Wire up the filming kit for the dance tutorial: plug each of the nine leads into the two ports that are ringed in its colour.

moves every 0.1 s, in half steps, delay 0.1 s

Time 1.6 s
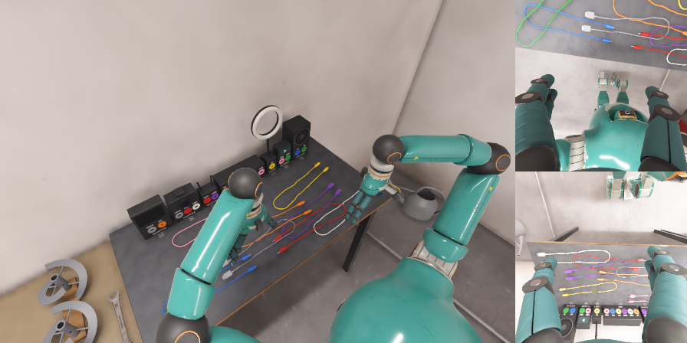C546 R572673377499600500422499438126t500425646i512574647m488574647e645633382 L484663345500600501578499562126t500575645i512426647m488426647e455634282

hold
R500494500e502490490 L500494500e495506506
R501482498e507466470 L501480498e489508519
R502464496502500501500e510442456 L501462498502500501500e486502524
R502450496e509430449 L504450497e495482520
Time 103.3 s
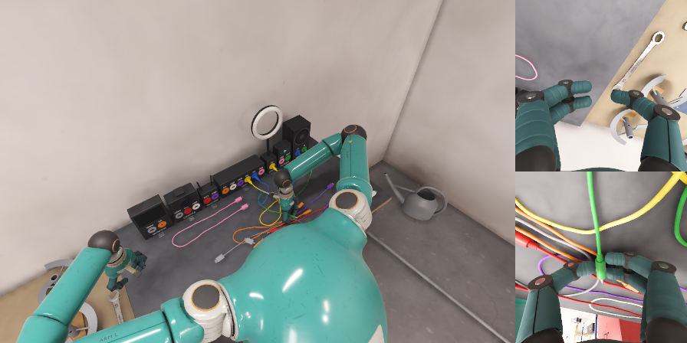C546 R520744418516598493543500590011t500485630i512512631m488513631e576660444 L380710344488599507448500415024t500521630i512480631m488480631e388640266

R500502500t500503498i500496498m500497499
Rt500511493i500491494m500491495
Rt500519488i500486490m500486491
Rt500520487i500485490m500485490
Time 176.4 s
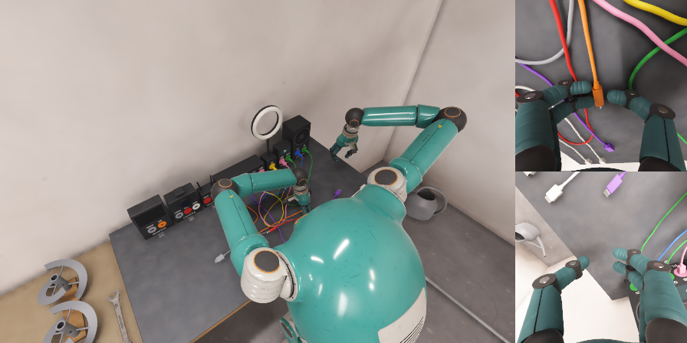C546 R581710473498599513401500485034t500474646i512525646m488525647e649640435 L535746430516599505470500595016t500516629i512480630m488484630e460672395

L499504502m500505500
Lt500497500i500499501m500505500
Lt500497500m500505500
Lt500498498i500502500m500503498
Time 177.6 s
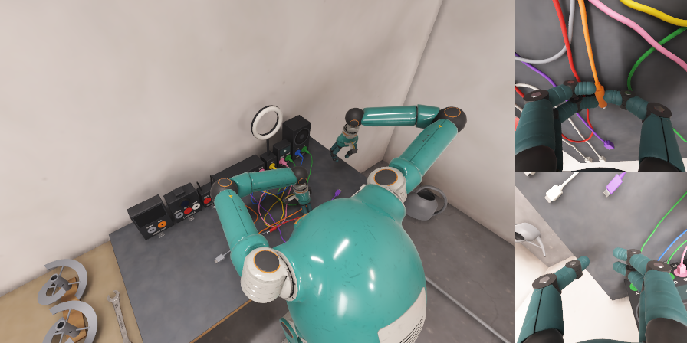C546 R581710473498599513401500485034t500474646i512525646m488525647e649640435 L535744430516598505470500595006t500511629i512486628m488490630e460672395

L500462500t500487491m500513493e497476501
L500478500e497488501
L500488500e500492500
hold
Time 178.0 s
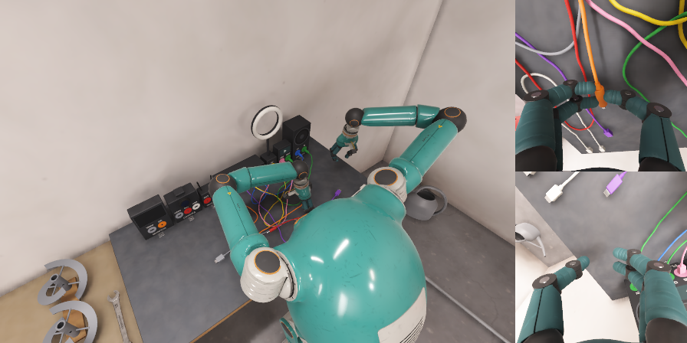C546 R581710473498599513401500485034t500474646i512525646m488525647e649640435 L535737430516598505470500595006t500511629i512486629m488490631e459666395

L500500500
hold
hold
L483488494500496500500
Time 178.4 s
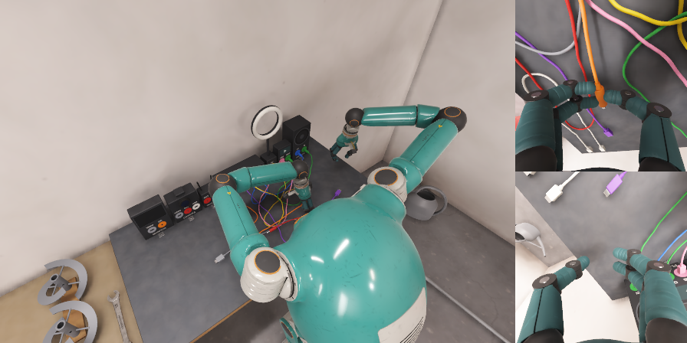C546 R581710473498599513401500485034t500474646i512525646m488525647e649640435 L535737430516598505470500595006t500511629i512486629m488490631e459666395

L461474488500490500500
L433464482500484500500
L412464476498478499500
L398472472498472499500
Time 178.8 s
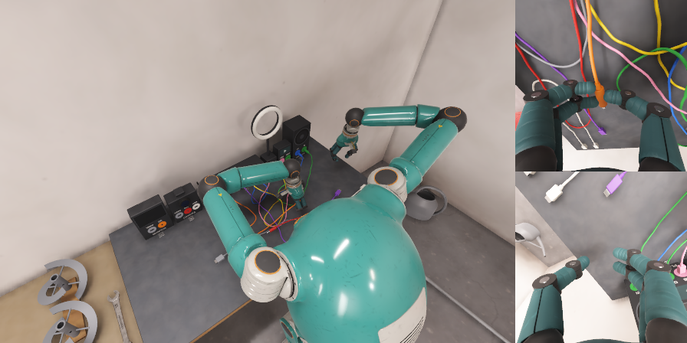C546 R581710473498599513401500485034t500474646i512525646m488525647e649640435 L525731427516598507462500592006t500511629i512486629m488490631e451663391

L395484470500468500500e416478434
L395492470499466502500e421480427
L396498468499464502500e427486421
L394500467499462502500
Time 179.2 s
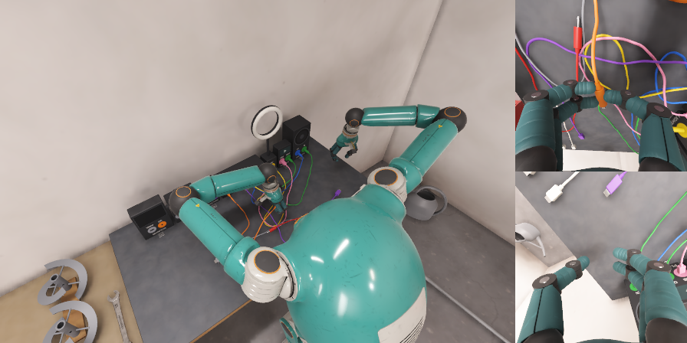C546 R581710473498599514401500485034t500474646i512525646m488525647e649640435 L502728421514598511440500580006t500511629i512486629m488490631e433658377

L394502467497460501500
L395500470498460499500
L395500470500458500500
L395500470499456502500
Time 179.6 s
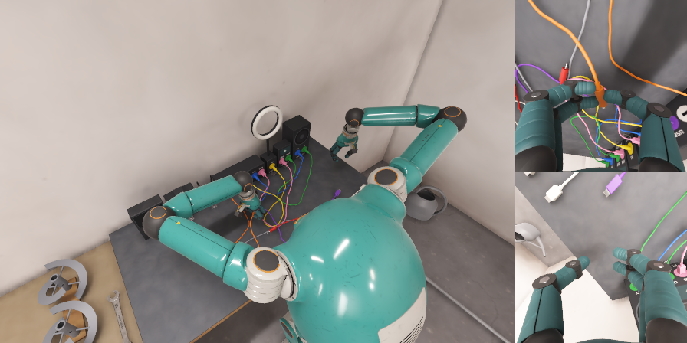C546 R581710473498599513401500485034t500474646i512525646m488525647e649640435 L478728414511598514419501559006t500511629i512486629m488490631e419657358

L394500472499456502500e470484413
L396500471500458500500e478482415
L395500470500458500500e483486414
L394500472499458502500e489488424
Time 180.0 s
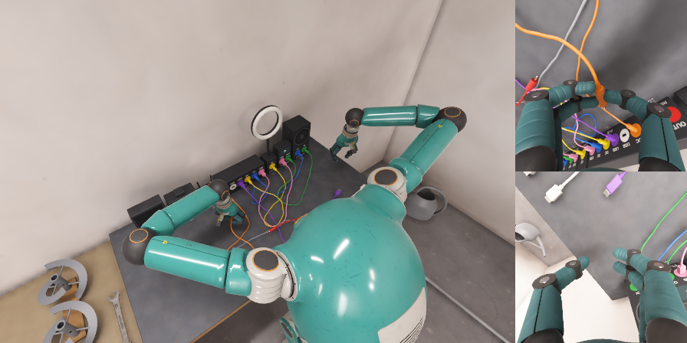C546 R581710473498599513401500485034t500474646i512525646m488525647e649640435 L454728407506598517404500530006t500511629i512486629m488490631e412654338

L395502470499458502500e495488431
L396500473499460502500
L394502472500462500500
L396500473500466500500
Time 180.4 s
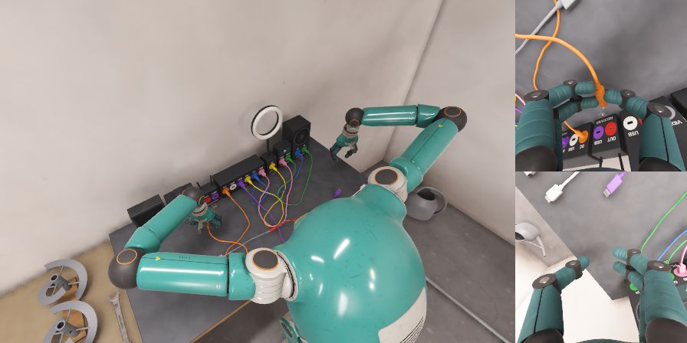C546 R581710473498599513401500485034t500474646i512525646m488525647e649639435 L431728400500599517400500499006t500511629i512486629m488490631e411651322

L394500472499468502500
L395506475499470502500
L398512476500474500500
L409518486500480500500
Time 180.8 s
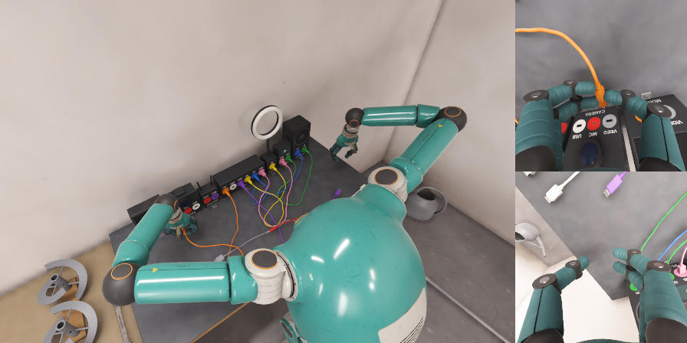C546 R581710473498599513401500485034t500474646i512525646m488525647e649639435 L407729394496599516403500475006t500511629i512486629m488490631e411651313

L424522497499486502500
L451520510499492502500t500486490i500509496m500514492
L473514516t500486491m500514493e498504519
L490508513
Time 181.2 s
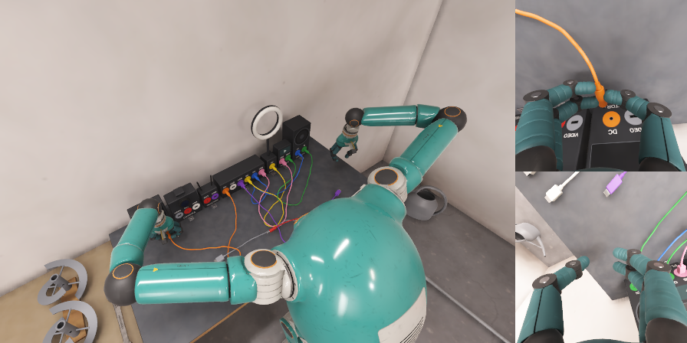C546 R581710473498599513401500485034t500474646i512525646m488525647e649640435 L393733394495599516406500466006t500511629i512486629m488490631e411654314

L495502506502500501500
hold
hold
hold
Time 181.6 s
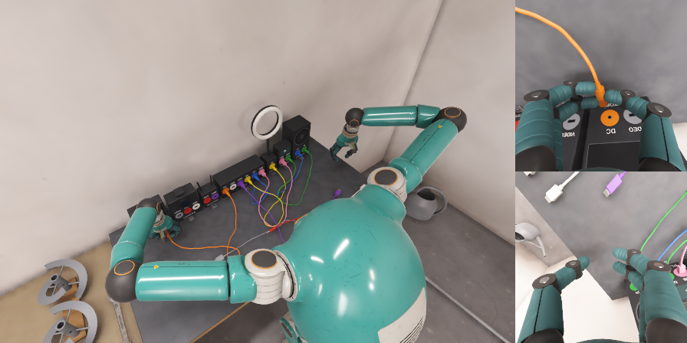C546 R581710473498599513401500485034t500474646i512525646m488525647e649640435 L392734395494598516406500466006t500512630i512486629m488491631e411654316

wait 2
L490500511
L480502524
L477504529
L481506526
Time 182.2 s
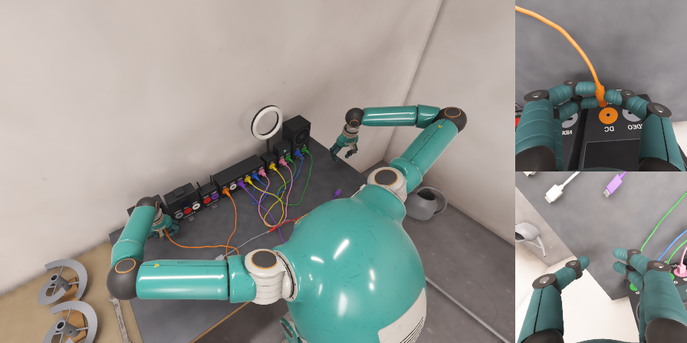C546 R581710473498599513401500485034t500474646i512525646m488525647e649640435 L390734397494598516406500466006t500512630i512486629m488491631e411655318

L487510518
L492514512
L493510510
L492504512
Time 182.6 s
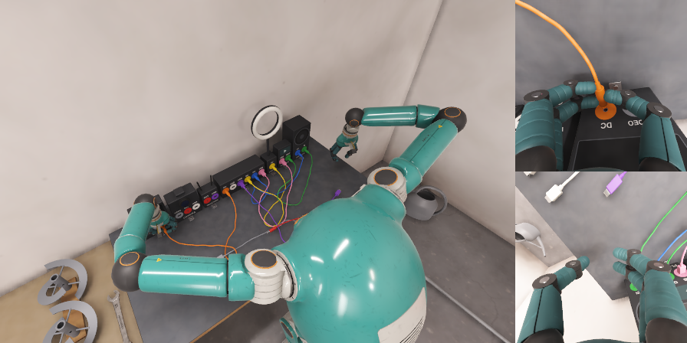C546 R581710473498599513401500485034t500474646i512525646m488525647e649640435 L387736402494599516406500466006t500512630i512486629m488491631e410657323

L495502511
L494502508
L494500508
L493500510
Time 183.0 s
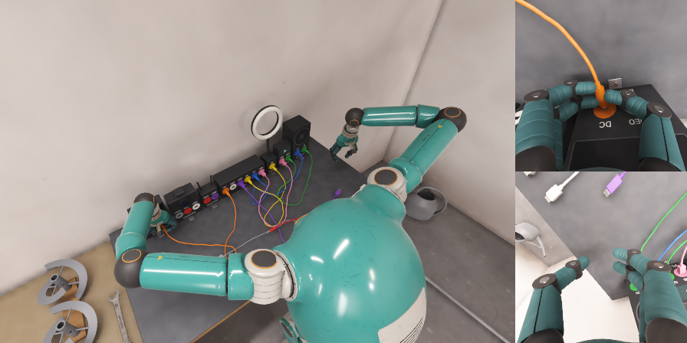C546 R581710473498599513401500485034t500474646i512525646m488525647e649640435 L385737404494599516406500466006t500511630i512486629m488491631e410658325

L491498514t500484489i500510495m500515491
L490498515t500482487i500512494m500517490
Lt500481486i500514493m500518489
hold
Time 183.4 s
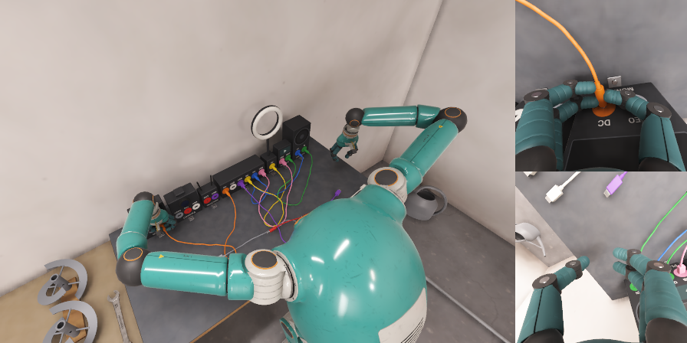C546 R581710473498599514401500485034t500474646i512525646m488525647e649640435 L385737404495599516406500466006t500511630i512486629m488490631e410659327

hold
hold
L490496515t500479483i500515491m500520487
L489496519i500516491
L489496519
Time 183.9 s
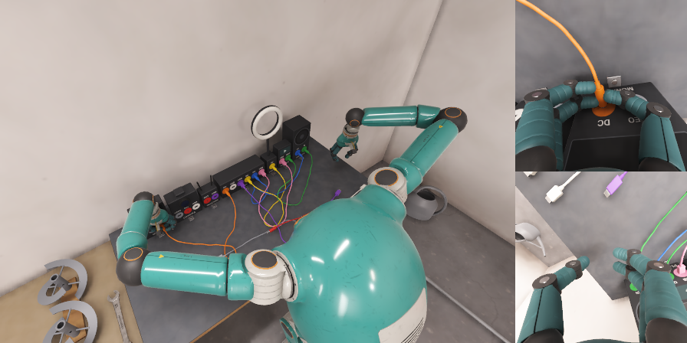C546 R581710473498599514401500485034t500474646i512525646m488525647e649640435 L384737405494599515406500466005t500511630i512486629m488490631e410659327

Lm500521487
L496498509
L499498506
L500498504
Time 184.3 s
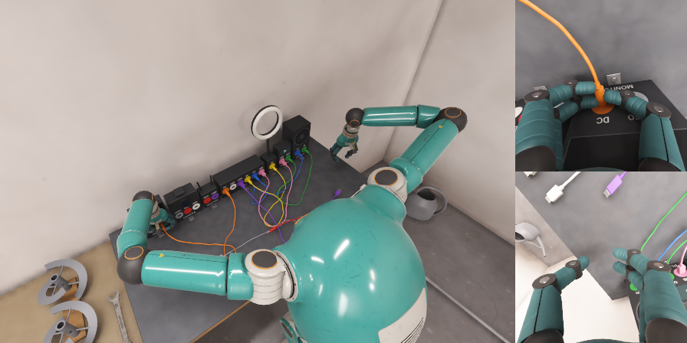C546 R581710473498599514401500485034t500474646i512525646m488525647e649640435 L384737405494599516406500466005t500511630i512486629m488490631e410659328

hold
hold
L501500503
L502500501t500485488i500511494m500514491
Lt500497496i500503499m500502497
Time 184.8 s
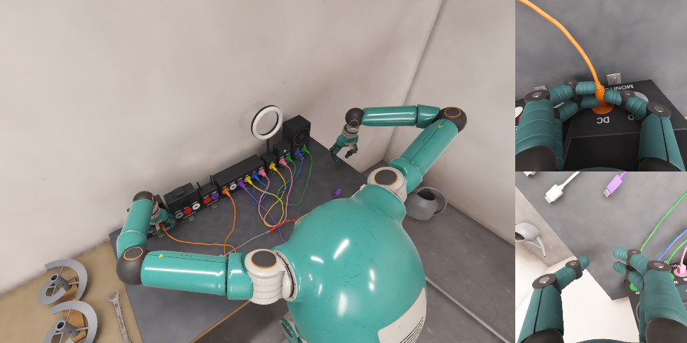C546 R581710473498599513401500485034t500474646i512525646m488525647e649640435 L384737405494598516406500466005t500511630i512486629m488491631e410659327

L503500499t500507499i500496501m500493499
Lt500508500i500495502m500491500
Lt500508500i500495501m500490500
Lt500504500i500497501m500495500
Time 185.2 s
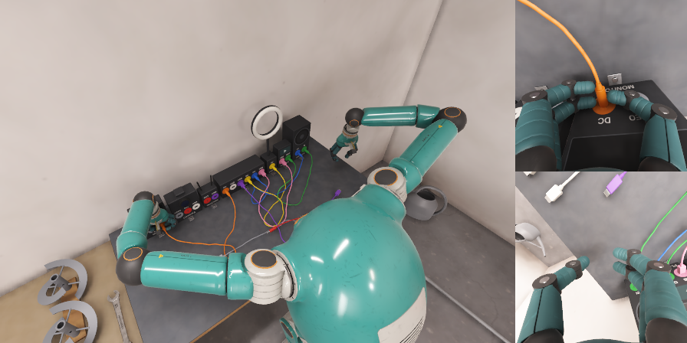C546 R581710473498599513401500485034t500474646i512525646m488525647e649640435 L384737405494598516406500466016t500517629i512483630m488485630e410659327

L501496498t500501500i500499500
L503478493
L512462488t500501500i500498500m500499500
L532460489500494500500e502470477
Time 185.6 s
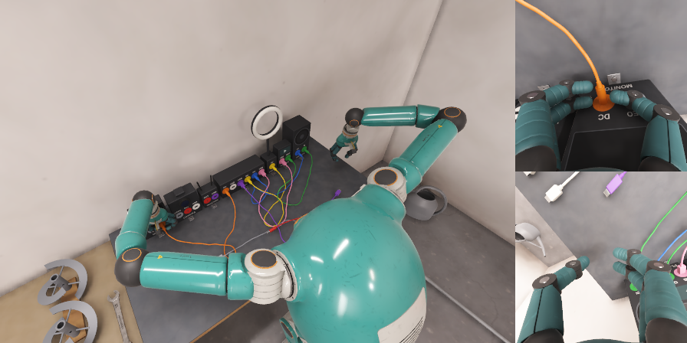C546 R581710473498599513401500485034t500474646i512525646m488525647e649640435 L385733404494598516406500466021t500520629i512482631m488481630e410658326

L556468489500486500500e503470475
L585482494500474500500e502478486
L605494497497462501500e502486496
L617500500497452501500e501492512
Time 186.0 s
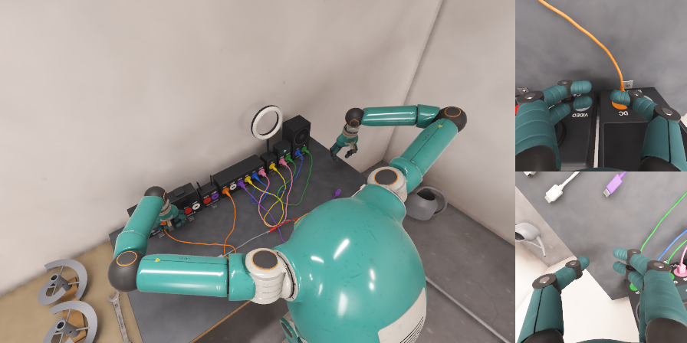C546 R581710473498599513401500485034t500474646i512525646m488525647e649640435 L400728403491598516412500453023t500521629i512480631m488480630e411652321

L621500502500444500500e502492528
L623500503500438500500
L623500501498434499500
L623498501498430499500
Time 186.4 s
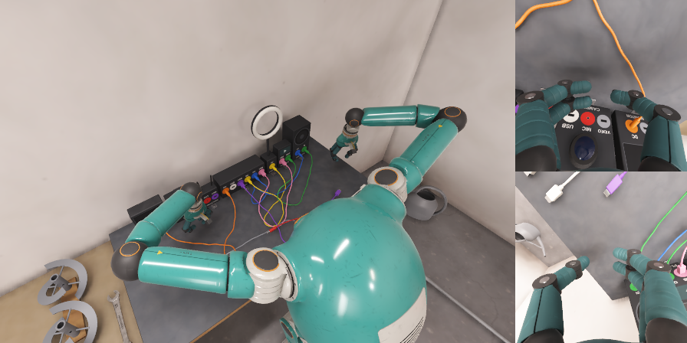C546 R581710473498599513401500485034t500474646i512525646m488525647e649640435 L426728403486598511439500421023t500521629i512480631m488480630e411651327

L623498503499428502500
L621500502499430502500
L621500502500430500500e533508599
L620498504500434500500e541506601
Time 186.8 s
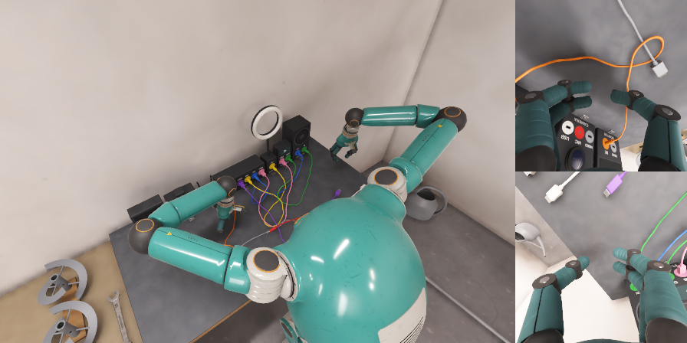C546 R581710473498599513401500485034t500474646i512525646m488525647e649640435 L453728404482598502486500401023t500521629i512480631m488480630e414653345

L620500504500438500500e550510601
L623506503500442500500
L616508502502450501500
L601514501500462500500
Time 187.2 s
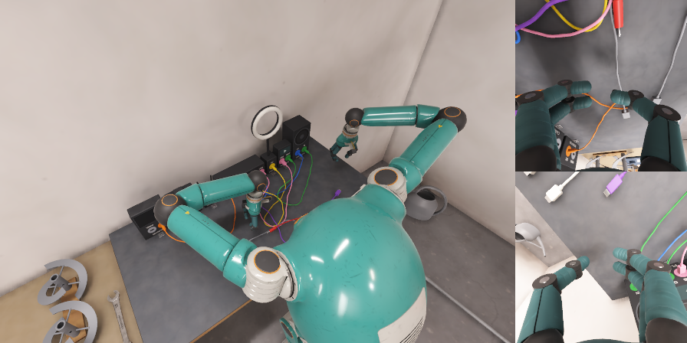C546 R581710473498599513401500485034t500474646i512525646m488525647e649640435 L480728405483598495530500405023t500521629i512480631m488480630e425656367

L581518503500472500500
L559518501500484500500
L536514499
L515508501
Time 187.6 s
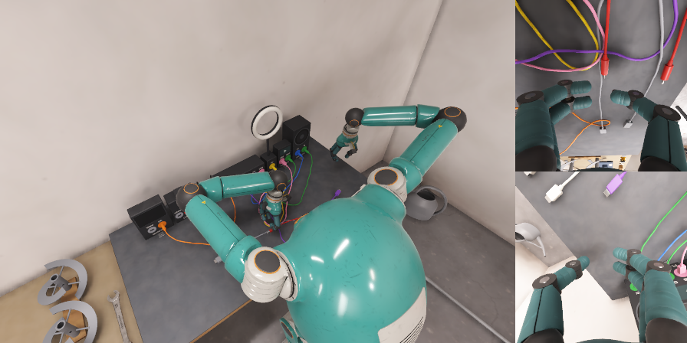C546 R581710473498599513401500485034t500474646i512525646m488525647e649640435 L497732405484598491546499411023t500521629i512480631m488480630e437660381

L506504501
hold
hold
hold
L498518495507496490500
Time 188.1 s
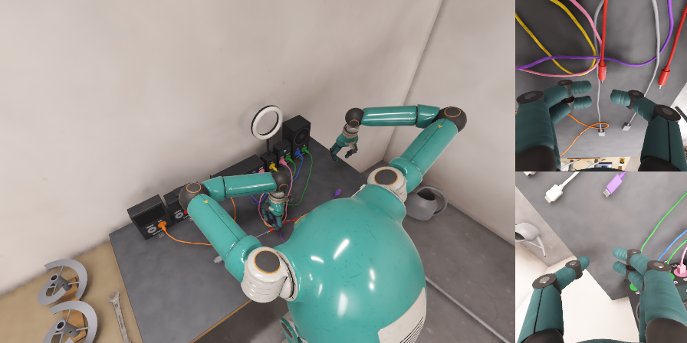C546 R581710473498599513401500485034t500474646i512525646m488525647e649640435 L498733405485598491546499411023t500521629i512480631m488480630e439661383

L499538488511494481500
L497544488509494482500
L499538493506496487500
L502532496
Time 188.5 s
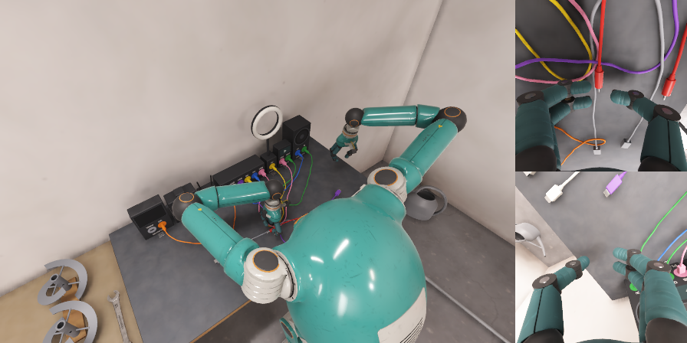C546 R581710473498599513401500485034t500474646i512525646m488525647e649640435 L498740403495600497549500413023t500521629i512480631m488480630e433667377

L501526498e499510497
L500516500
hold
L503500493501500498500
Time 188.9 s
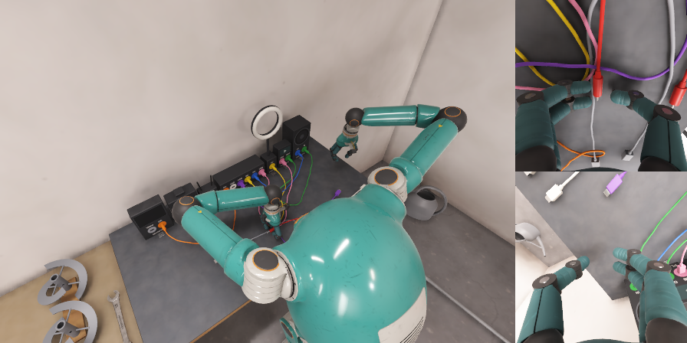C546 R581710473498599513401500485034t500474646i512525646m488525647e649640435 L498745403497600498549500413023t500521629i512480631m488480630e432670376

L506498487
L511500481
L513500477
L512500479
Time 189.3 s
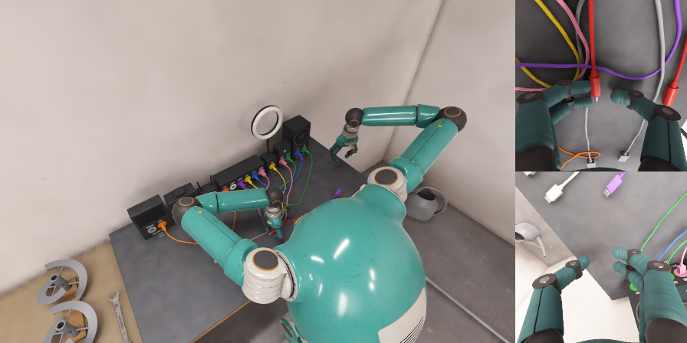C546 R581710473498599513401500485034t500474646i512525646m488525647e649640435 L500745400498600498549500413024t500521629i512480631m488480630e432670376

L507500486
L503496493
L500490500499500502500
L498474504498496504500
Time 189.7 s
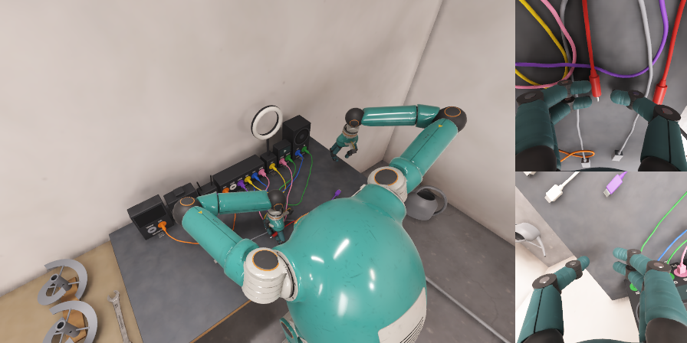C546 R581710473498599513401500485034t500474646i512525646m488525647e649640435 L501744397498600498549500413024t500521629i512480631m488480630e432671376

L500460509497490505500
L504458515493478510500
L508464519490468515500
L511472519491472514500
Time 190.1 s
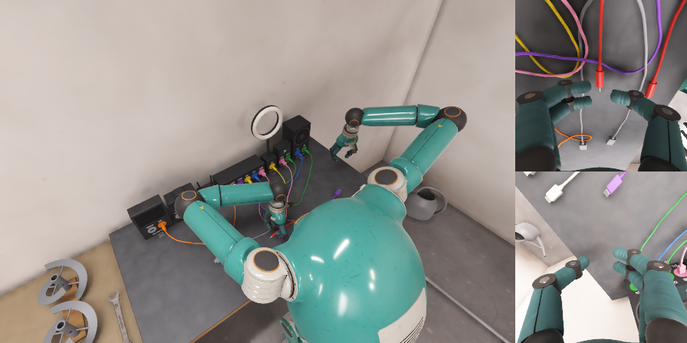C546 R581710473498599514401500485034t500474646i512525646m488525647e649640435 L501736399492600494559500420024t500521629i512480631m488480630e435666379

L509482513493482510500
L506490507496490505500
L501496503
hold
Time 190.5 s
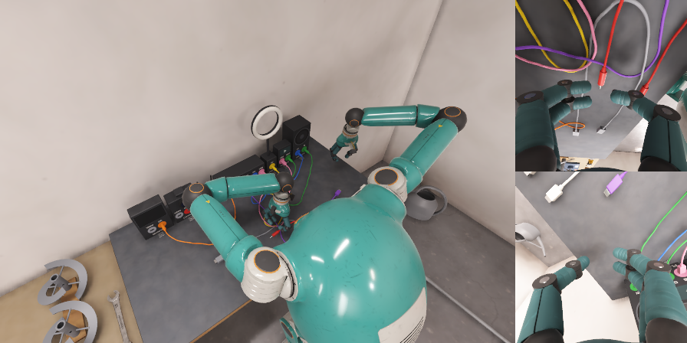C546 R581710473498599513401500485034t500474646i512525646m488525647e649640435 L503733402488599488569500428024t500521629i512480631m488480630e440663384

hold
hold
L500518500500508500500
L499538497500514500500
L500546496500516500500
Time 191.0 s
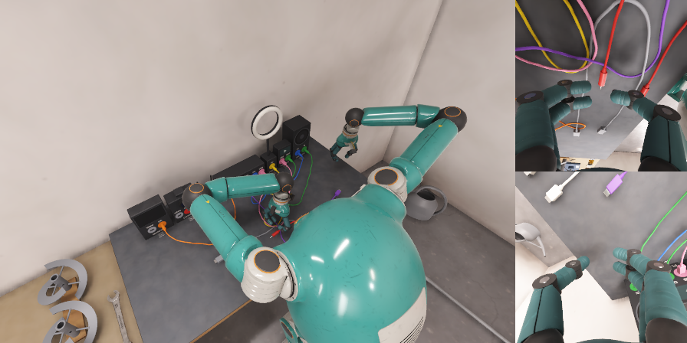C546 R581710473498599513401500485034t500474646i512525646m488525647e649640435 L503734402487599489567500426024t500521629i512480631m488480630e440664384

L499544497500514500500e505520504
L500536500
L500526500t500495500i500504500m500504500
L500520500i500505500m500505500
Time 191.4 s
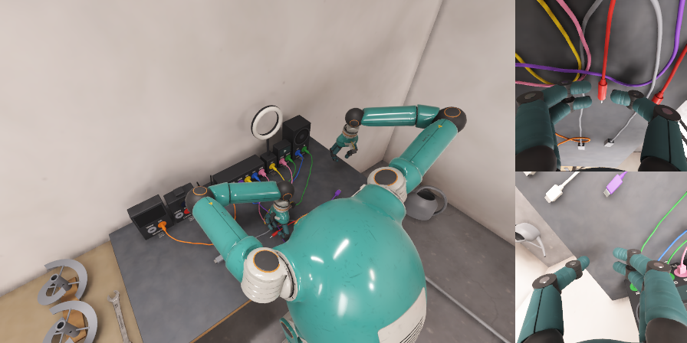C546 R581710473498599513401500485034t500474646i512525646m488525647e649640435 L503743401486599490560500420024t500521629i512480631m488480630e441669385

L500518500i500505500
Lt500497500i500505500m500505500
Li500504501m500505501
L501506498t500498500i500504501m500505500
